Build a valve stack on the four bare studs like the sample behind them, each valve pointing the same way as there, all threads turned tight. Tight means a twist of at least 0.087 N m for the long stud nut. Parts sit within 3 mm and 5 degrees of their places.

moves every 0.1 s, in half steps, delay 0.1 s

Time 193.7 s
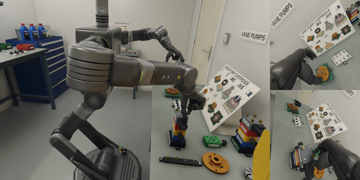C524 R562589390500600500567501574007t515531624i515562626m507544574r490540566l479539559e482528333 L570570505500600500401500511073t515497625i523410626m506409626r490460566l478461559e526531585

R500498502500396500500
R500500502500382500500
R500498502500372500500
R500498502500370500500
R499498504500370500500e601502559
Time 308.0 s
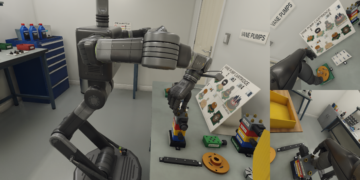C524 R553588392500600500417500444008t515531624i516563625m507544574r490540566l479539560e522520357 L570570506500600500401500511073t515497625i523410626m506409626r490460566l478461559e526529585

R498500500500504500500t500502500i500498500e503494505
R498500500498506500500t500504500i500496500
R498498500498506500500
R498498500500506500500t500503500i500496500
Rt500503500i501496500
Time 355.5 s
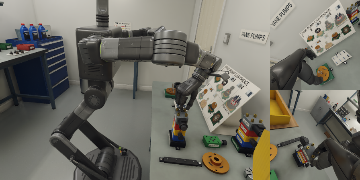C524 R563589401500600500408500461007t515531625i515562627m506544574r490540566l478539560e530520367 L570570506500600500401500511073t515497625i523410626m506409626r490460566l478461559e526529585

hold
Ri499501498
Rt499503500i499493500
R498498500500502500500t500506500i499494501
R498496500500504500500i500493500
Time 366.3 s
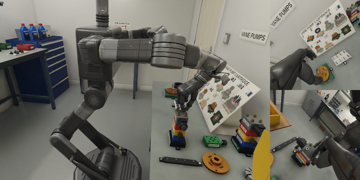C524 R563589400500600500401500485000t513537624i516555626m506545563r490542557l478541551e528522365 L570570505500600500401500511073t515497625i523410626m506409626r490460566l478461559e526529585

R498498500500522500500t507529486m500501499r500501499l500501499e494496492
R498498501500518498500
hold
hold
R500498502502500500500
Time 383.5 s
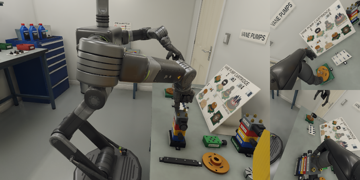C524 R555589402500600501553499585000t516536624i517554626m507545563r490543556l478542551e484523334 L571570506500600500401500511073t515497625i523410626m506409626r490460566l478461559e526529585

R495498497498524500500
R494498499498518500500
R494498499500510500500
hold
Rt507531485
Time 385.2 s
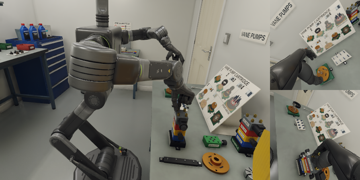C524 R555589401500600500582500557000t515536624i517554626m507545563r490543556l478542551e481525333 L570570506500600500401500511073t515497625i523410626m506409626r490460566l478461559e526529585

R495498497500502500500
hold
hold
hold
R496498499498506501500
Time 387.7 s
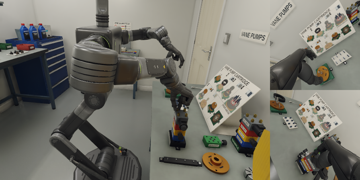C524 R555589401500600501594499534000t516536624i517555627m507545563r490543556l478542551e483525333 L570570505500600500401500511073t515497625i523410626m506409626r490460566l478461559e526529585

R496498499500508500500
hold
Rt495519490i506467482
Rt492511494i506468482l500500499
hold
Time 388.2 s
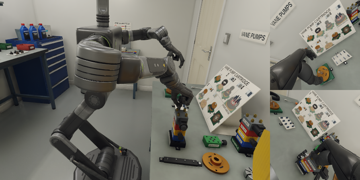C524 R556589402501600501596499529000t527553618i517550625m507545563r490543556l478542551e483525333 L571570506500600500401500511073t515497625i523410626m506409626r490460566l478461559e526529585

R489498493498500501500
hold
hold
R497498497500500500500
Rt493511493i506469483
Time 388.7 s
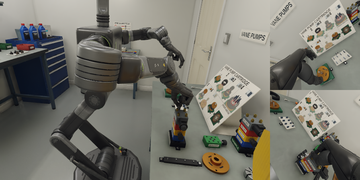C524 R556589402501600501596499529000t527553618i517550625m507545563r490543556l478541550e484525333 L571570506500600500401500511073t515497625i523410626m506409626r490460566l478461559e526529585

Rt493510493
R493498496500500500500t494510493i505471484
Rt496510493
Rt495506495i503477489m500500501r500499501l500500501
R493498496t493492501i499497498m500499505r500497503l501499505
Rt491481504i495513502m500498508r500497508l501497506
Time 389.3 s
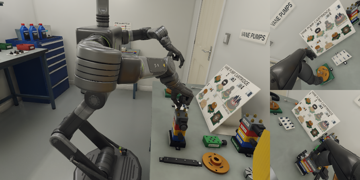C524 R556589402501600501596499529000t528550617i517550625m507545565r490542557l478541552e484525333 L571570506500600500401500511073t515497625i523410626m506409626r490460566l478461559e526529585

Rt492481504i495517503m500500506r500499505l500499504
Ri495516503m500500506r500500503
Rt494491502i498505500m500499503r500500502l500500502
Rt496495502i499498499m500500503r500499503
Rt497498502i499498498r500500502
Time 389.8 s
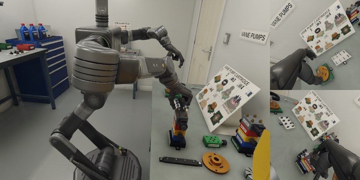C524 R555589401501600501596499529008t517530621i515563628m507543573r490540564l478539558e483525333 L570569505500600500401500511073t515497625i523410626m506409626r490460566l478461559e526529585

Rt499500502i499501499r500500502l501500502
Ri499503499
Rt499501501i499504499
Ri499504499
Rt499501501i500502498
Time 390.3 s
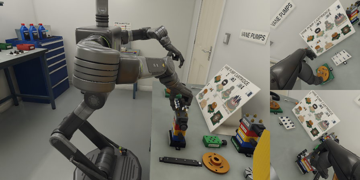C524 R555589402501600501596499529008t516530624i515562627m507544574r490540566l479539559e484525333 L570569505500600500401500511073t515497625i523410626m506409626r490460566l478461559e526529585

hold
hold
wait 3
R496498499
R493496496498500501500
R493490496
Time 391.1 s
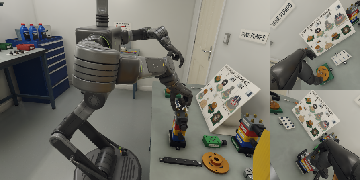C524 R555589401500600501596499529008t515531624i515562626m507544574r490540566l479539559e483525333 L570569505500600500401500511073t515497625i523410626m506409626r490460566l478461559e526529585

R495482497
R498476500
R500474500
R500480502
hold
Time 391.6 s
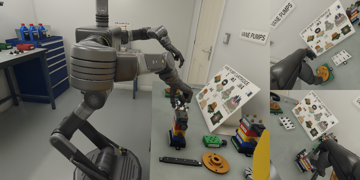C524 R554584401500600500596500529008t515531624i515562626m507544574r490540566l479539559e482524333 L570569505500600500401500511073t515497625i523410626m506409626r490460566l478461559e526529585

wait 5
R501500502
hold
hold
R500498500
hold
R500498500500496500500
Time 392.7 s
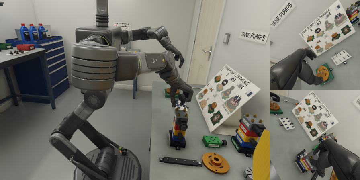C524 R555584401500600500596500529008t515531624i515562626m507544574r490540566l479539559e482524333 L570569505500600500401500511073t515497625i523410626m506409626r490460566l478461559e526529585

R500498500500480500500
R500498500500460500500
R501498496500440500500
R501498494500426500500
R504498491500420500500
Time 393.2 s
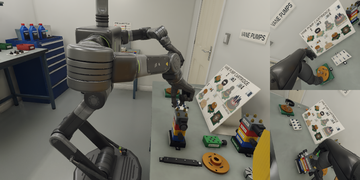C524 R555584400500600500580500560008t515531624i515562626m507544574r490540566l479539559e480525332 L570569505500600500401500511073t515497625i523410626m506409626r490460566l478461559e526529585

R509498490500418500500
R511498488500416500500
R511500486500408500500
R512500482502402500500
R512498482502396500500e579500529
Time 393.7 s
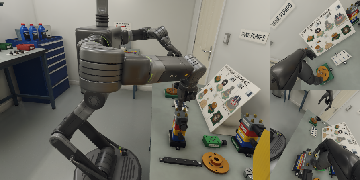C524 R557584397500600500521500598008t515531624i515562626m507544574r490540566l479539559e490526335 L570569505500600500401500511073t515497625i523410626m506409626r490460566l478461559e526529585

R512498482502396500500e585496539
R512498482500396500500e588494546
R513500480500396500500e586498551
R511502480498396500500e582500554
R510504484498400500500e573500554
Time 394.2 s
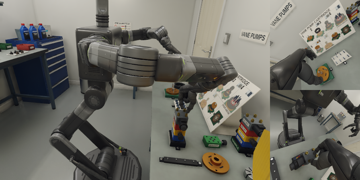C524 R561585392500600501440499580008t515531624i515562626m507544574r490540566l479539559e510525345 L571569505500600500401500511073t515497625i523410626m506409626r490460566l478461559e526529585

R505514489498410500500e557504546
R501522494500428500500e543506537
R499520496500450500500
R499512498498470500500
R498506500
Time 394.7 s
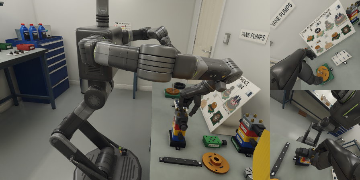C524 R562589390499600501407499537008t515531624i515562626m507544574r490540566l479539559e519526353 L570570506500600500401500511073t515497625i523410626m506409626r490460566l478461559e526529585

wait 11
R498498500
hold
hold
R496496499500498498500t500503500i501496500
Rt500505500i501494500
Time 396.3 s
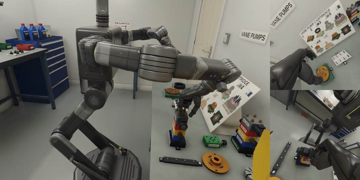C524 R562589390500600500407500536007t515531624i515562626m507544574r490540566l479539559e520527354 L570570506500600500401500511073t515497625i523410626m506409626r490460566l478461559e526529585

R498496500500496498500t500505500
Rt499505500i500494500
Rt500501500i500498500
Rt501511496i502487495m500500499r500500499l500500499
R498500501t502522491i504476489m500500497r500500497l500500497
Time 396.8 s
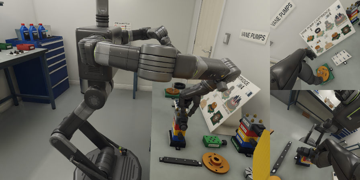C524 R562589390500600500406500534000t515536625i516557626m507544574r490540566l479539559e519526353 L570570506500600500401500511073t515497625i523410626m506409626r490460566l478461559e526529585

Rt503529486i506469483
Rm500500497r500500497l501500497
Rt505529486i504470484m500500497r500500497l501501498
Rm500500497l501501498
Rm500500497r500500497l500500498
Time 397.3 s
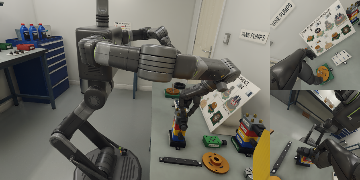C524 R561589390500600500406500534000t514537624i517555625m507544569r490540561l479540555e519527353 L570570505500600500401500511073t515497625i523410626m506409626r490460566l478461559e526529585

hold
R498498501500504500500m500500497r500501497l500500498
R498498501500512500500
R498498501500520500500t507529486m500500497l500501498
R498498500500524500500m500500497r499501499
R498498500500524498500
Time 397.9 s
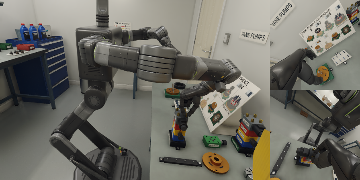C524 R561589390500600500409500542000t514537624i517555625m507544565r491541557l479540552e518527352 L570570505500600500401500511073t515497625i523410626m506409626r490460566l478461559e526529585

R498498500500524500500
R498498501500524500500m500501499r500501499l500501499
R498498500500524500500
R498498500500524498500e488496489
R498498500500524498500
